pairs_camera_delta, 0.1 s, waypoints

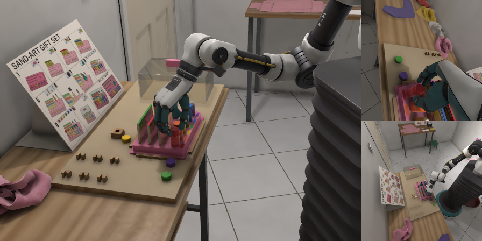R -17 20 1220, 4 88 48, -82 30 -49, 27, tips 15 25 124, 24 67 125, 6 67 125, -10 43 56, -22 42 51. Base. Camera 1541, -5 -88 -48

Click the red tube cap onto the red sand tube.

position x=+1 y=-12 z=-7 rotation rx=+0.5 ry=+0.3 rz=-0.6 grip=-10 thumb thumb_x=+0 thumb_y=+6 thumb_z=+0 index index_x=+0 index_y=-3 index_z=+1 middle middle_x=+0 middle_y=-4 middle_z=+0 ring ring_x=+0 ring_y=-3 ring_z=+10 little little_x=+1 little_y=-3 little_z=+9 | base forward=+0 left=+0 turn_left=+0.0
